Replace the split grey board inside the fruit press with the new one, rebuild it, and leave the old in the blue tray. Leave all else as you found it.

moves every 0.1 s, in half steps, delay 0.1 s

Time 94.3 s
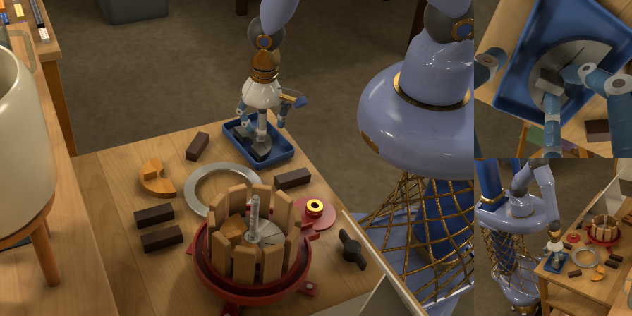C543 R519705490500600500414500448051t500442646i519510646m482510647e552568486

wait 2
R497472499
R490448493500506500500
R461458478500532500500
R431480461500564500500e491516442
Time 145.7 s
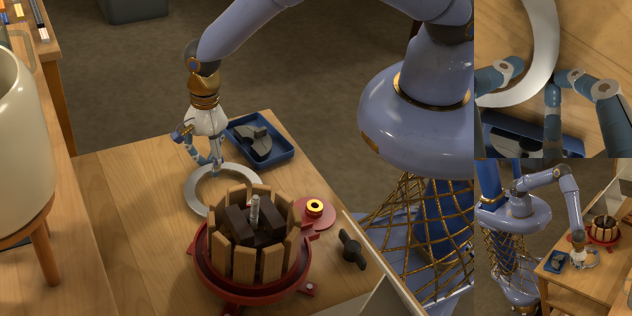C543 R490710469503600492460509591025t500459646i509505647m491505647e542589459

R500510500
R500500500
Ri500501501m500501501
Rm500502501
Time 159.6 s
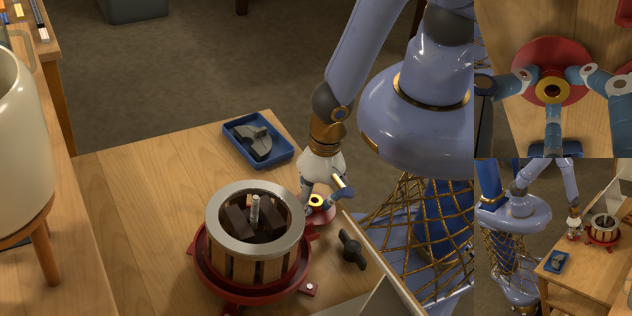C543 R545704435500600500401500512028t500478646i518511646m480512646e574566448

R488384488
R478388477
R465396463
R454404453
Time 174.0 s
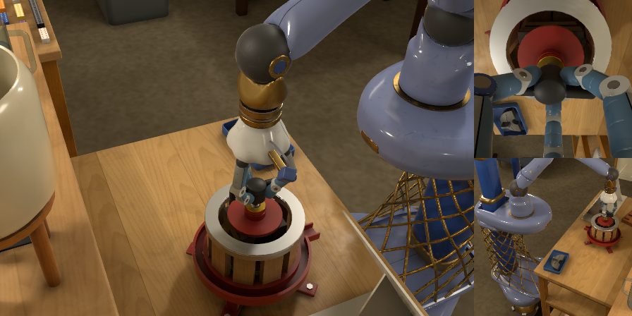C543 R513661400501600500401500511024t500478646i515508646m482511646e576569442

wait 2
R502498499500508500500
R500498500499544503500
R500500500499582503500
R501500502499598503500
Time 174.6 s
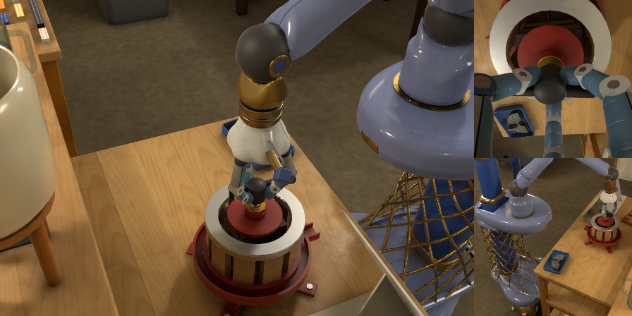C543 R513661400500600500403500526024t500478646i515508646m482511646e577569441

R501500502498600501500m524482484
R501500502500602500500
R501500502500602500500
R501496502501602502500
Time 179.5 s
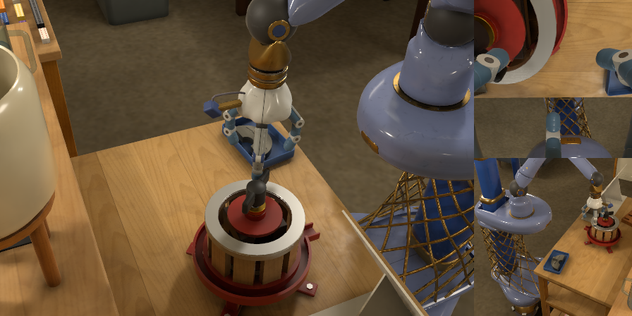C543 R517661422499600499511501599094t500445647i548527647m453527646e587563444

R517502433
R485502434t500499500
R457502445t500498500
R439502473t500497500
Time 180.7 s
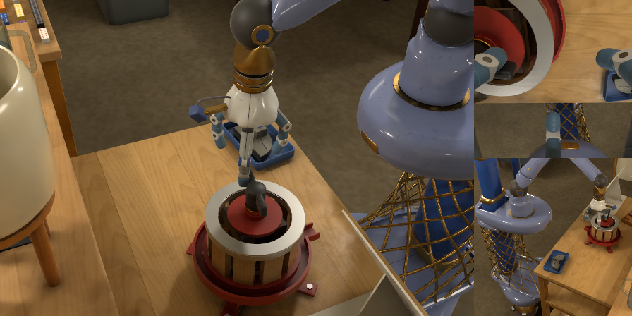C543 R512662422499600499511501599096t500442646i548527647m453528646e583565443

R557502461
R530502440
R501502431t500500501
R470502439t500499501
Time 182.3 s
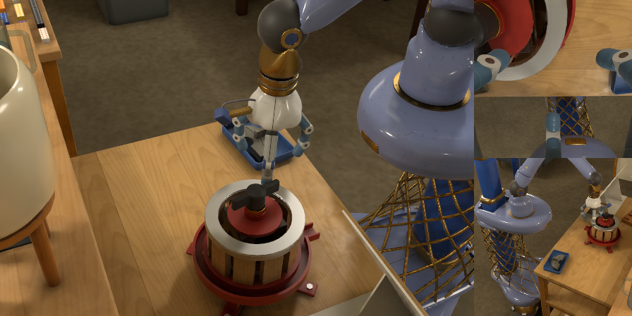C543 R521663420499600499511501599093t500446646i548527647m453528646e589563444

R486502432
R461502450t500498500
R449502471t500497500
R452502491
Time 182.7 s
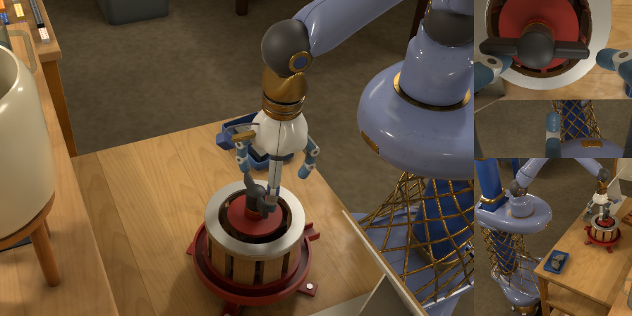C543 R519664407500600501511499599093t500447646i548527647m453528646e587568437

R460502503
R471500509
R482498508
R492498506
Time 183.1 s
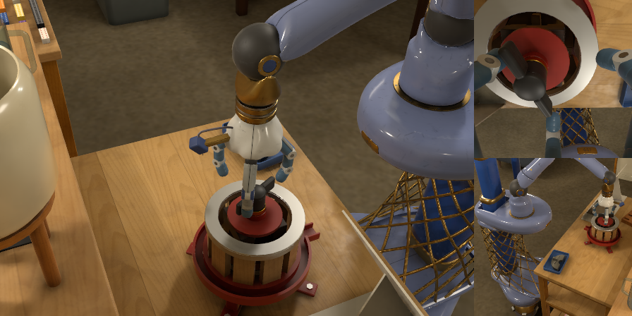C543 R511664406500600500511500599094t500444646i548527647m453528646e581573435

R497500503
hold
hold
Rt500501501
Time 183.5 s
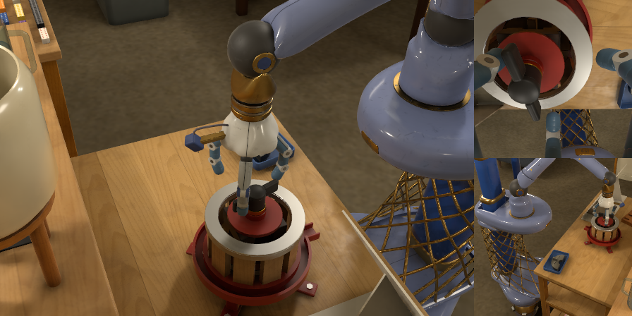C543 R510664407499600500511500599095t500444646i548527647m453528646e580573435

hold
R498500501
R495500504t500502500
R493500508
R491500509
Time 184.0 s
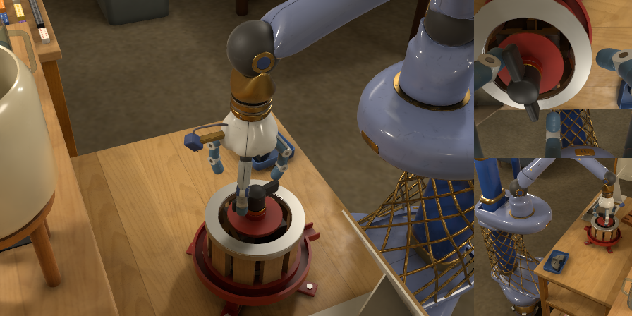C543 R509664407499600500511500599095t500444647i548527647m453528646e580573435

R492500510
R493500510
R493500510t500502499
R494500511
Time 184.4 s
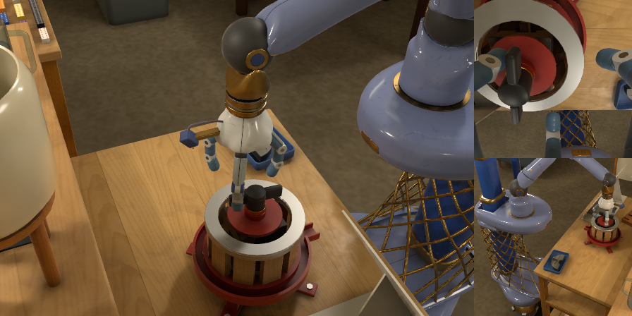C543 R507664409499600500511500599094t500445647i548527647m453528646e579573436

R494500511
R496498511
R497498512
R496500515
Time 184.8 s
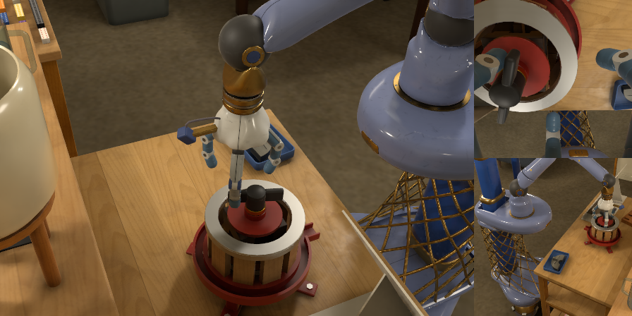C543 R506664411499600500511500599095t500444646i548527647m453528646e578572436

R496500515t500504500
R498498514t500506501
R498498514
R500500515t500509501
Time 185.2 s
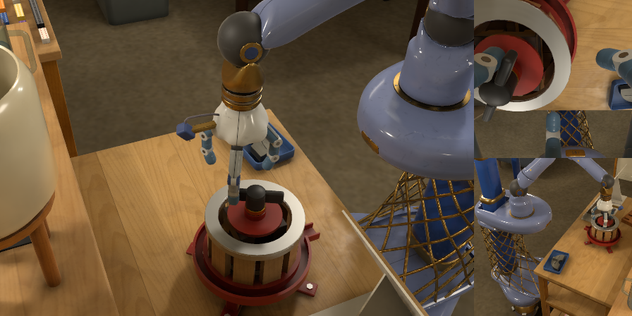C543 R506664413499600500510500599097t500441646i548527647m453528646e578572437

R500500515t500510500
R500500515t500512500
R501500517t500514500
R504500518t500515500
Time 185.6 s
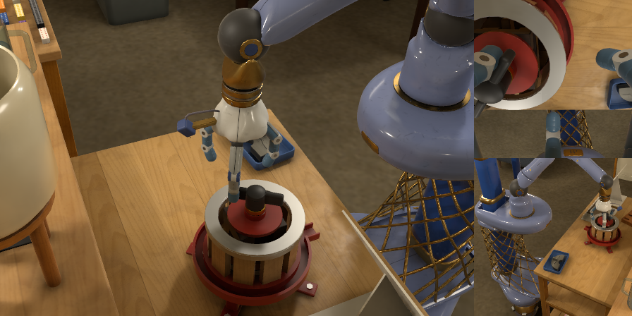C543 R506664415499600499510501599098t500438646i548527647m453528646e578571438

R501498502500500500500t500517500
R497498499t500519500
Rt500519499
hold
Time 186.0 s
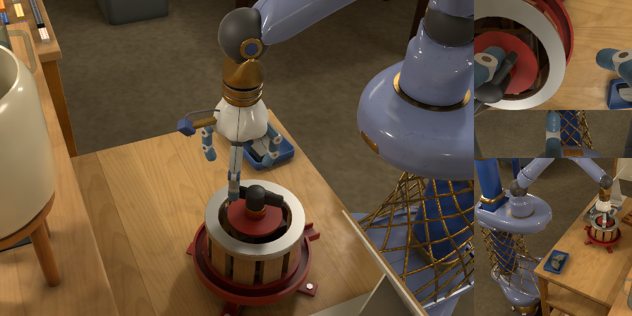C543 R506664415499600499510501599096t500441647i548527647m453528646e578571438

Rt500518499
hold
R500498509502502499500t500516499i502501500m498501500
R498482505t500510500i506504500m493504500
R499462503t500503502i511506500m488506500
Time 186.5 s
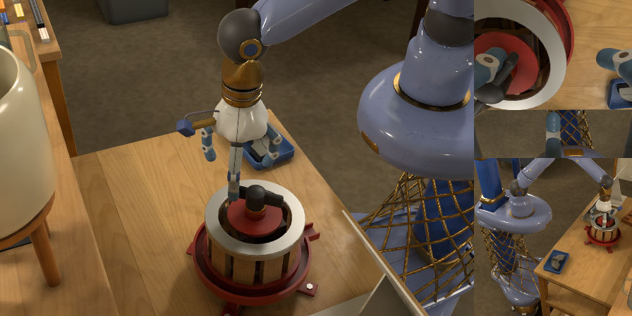C543 R506664415500600500511500599097t500443647i549528647m452528646e578571438

R512434503t500496502i514508500m485508500
R529412502499500498500t500488502i515509500m485509500
R555420501t500480500i513508500m487508500
R581440500t500483499
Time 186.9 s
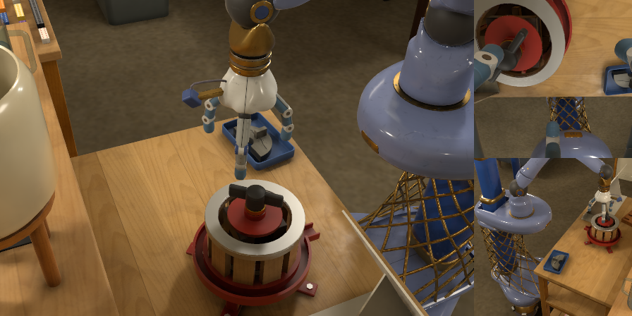C543 R510648415500600499511501599129t500434649i566538647m434538647e582566442

R597452501t500489498
R602458502502500499500t500492498
R602460502t500496499
R597462501
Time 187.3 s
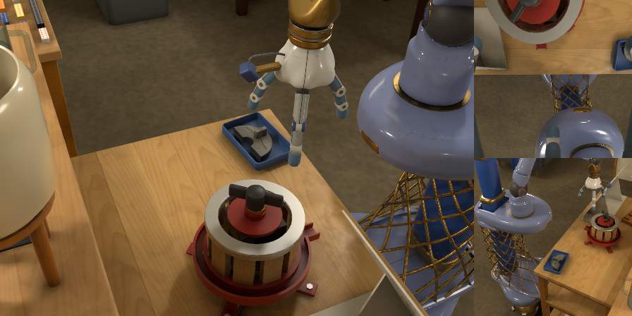C543 R531638416499600499511501599142t500418647i571541647m428541647e597555454

R580470501
R557478500
R533488500
hold
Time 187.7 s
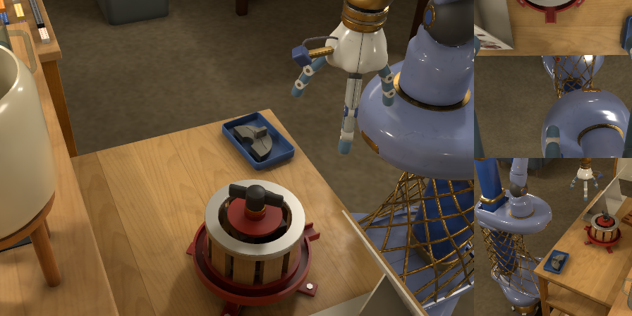C543 R547632416500600500511500599142t500417647i571541647m428541647e604549470

hold
hold
hold
hold
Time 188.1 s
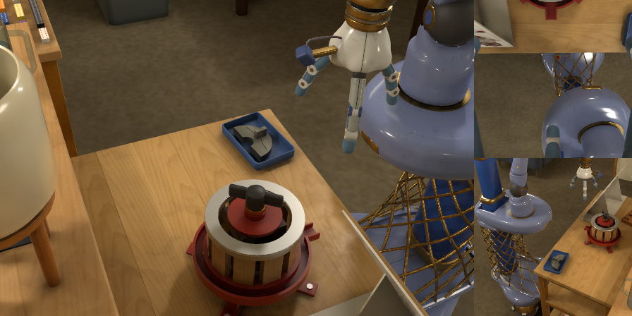C543 R547632416500600500511500599142t500417647i571541647m428541647e604549470

hold
hold
hold
hold
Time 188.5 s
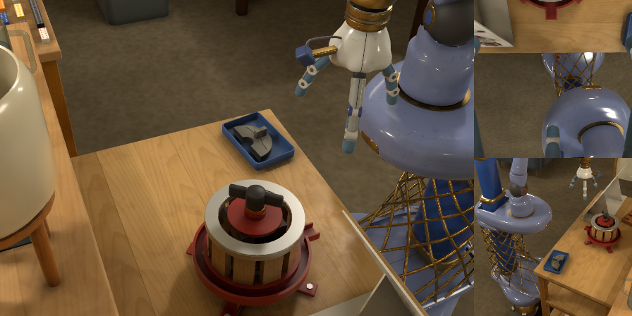C543 R547632416500600500511500599142t500417647i571541647m428541647e604549470

hold
hold
hold
hold
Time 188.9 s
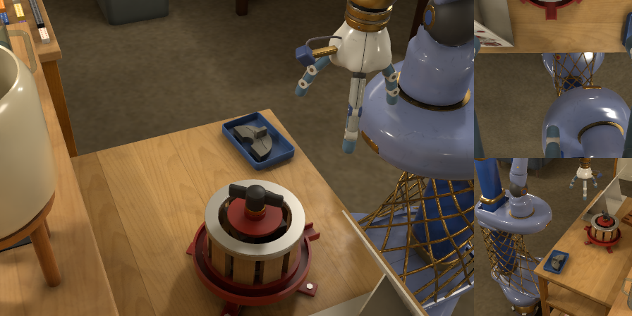C543 R547632416500600500511500599142t500417647i571541647m428541647e604549470

done
